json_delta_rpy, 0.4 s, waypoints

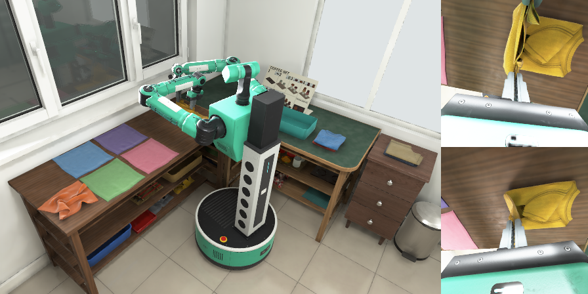R 610 18 924, -15 12 -98, 13 -98 -14, 3. L 484 2 922, 13 15 -98, 14 -98 -13, 3. Base. Camera -942 1167 1963, 56 -57 -60, -69 -73 5

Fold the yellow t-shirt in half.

{"right": {"position": {"x": 7.7, "y": -55.7, "z": -19.7}, "rotation": {"roll": 4.2, "pitch": 0.5, "yaw": 0.0}, "grip": 0.01}, "left": {"position": {"x": 8.0, "y": -55.0, "z": -18.3}, "rotation": {"roll": 4.2, "pitch": 0.6, "yaw": 0.0}, "grip": 0.00}}
